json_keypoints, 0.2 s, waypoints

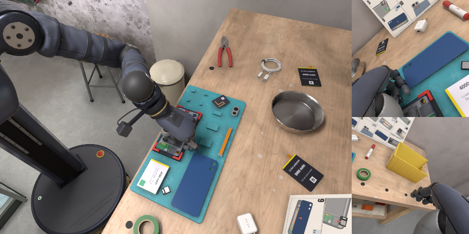R 373 13 280, 0 0 -100, 100 0 0, 96, tips 15 -12 123, 21 106 124, 4 106 125, -13 107 122, -28 104 102. L 470 390 38, 0 0 -100, -92 -40 0, 12, tips 18 -28 106, 17 -66 108, 6 -43 74, -10 -40 65, -21 -40 59. Base. Camera 700 217 616, -45 33 -83, 66 75 -6
{"right": {"points": [373.1, 12.9, 400.3, 315.1, 13.0, 280.3, 431.1, 13.1, 280.3], "thumb": [14.9, -12.0, 123.1], "index": [21.1, 105.6, 124.2], "middle": [3.9, 106.3, 125.3], "ring": [-12.6, 106.7, 121.6], "little": [-28.2, 104.4, 102.2]}, "left": {"points": [470.0, 390.1, 157.8, 455.2, 383.6, 37.8, 484.7, 396.4, 37.8], "thumb": [17.8, -27.6, 106.3], "index": [17.3, -66.4, 107.9], "middle": [6.4, -43.2, 73.8], "ring": [-9.6, -40.2, 65.4], "little": [-21.4, -39.7, 58.8]}, "base": [0.0, 0.0, 0.000]}

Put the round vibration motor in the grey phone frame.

{"right": {"points": [373.1, 13.1, 400.3, 315.1, 13.3, 280.3, 431.1, 13.3, 280.3]}, "left": {"points": [475.5, 387.9, 156.6, 460.5, 381.4, 36.6, 490.4, 394.4, 36.6], "thumb": [17.7, -27.4, 106.4], "index": [17.9, -66.9, 107.9], "middle": [6.3, -43.2, 74.0], "ring": [-9.6, -40.5, 66.0], "little": [-21.0, -39.5, 59.1]}, "base": [0.2, 0.0, 0.000]}
